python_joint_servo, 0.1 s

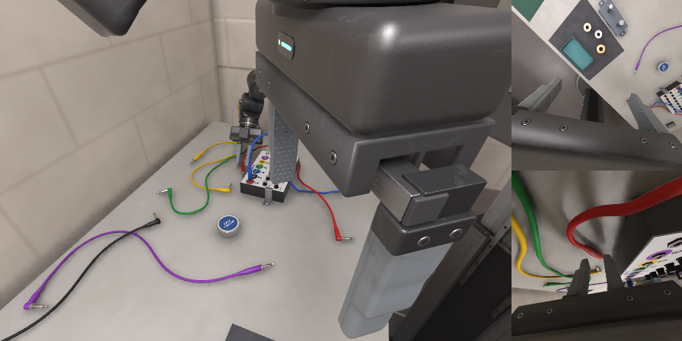R joints 33 72 -84 65 -20 42 -149, 381 -561 832, 31 58 -75, -88 48 1, 24. L joints 143 2 -136 114 -32 34 -163, 450 83 1229, 0 0 -100, 0 -100 0, 110. Torso joints 872. Base. Camera 513 190 1358, -19 -78 -59, -97 24 -2
right.servo_j([0.584, 1.265, -1.472, 1.134, -0.345, 0.739, -2.605])
right.gripper.move(0.024)
left.servo_j([2.498, 0.042, -2.376, 1.993, -0.560, 0.596, -2.839])
left.gripper.move(0.110)
torso.move(0.872)
base.move(0.000, 0.000, 0.000)

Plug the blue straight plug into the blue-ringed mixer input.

right.servo_j([0.628, 1.316, -1.452, 1.207, -0.448, 0.706, -2.484])
left.servo_j([2.497, 0.041, -2.377, 1.992, -0.560, 0.597, -2.841])
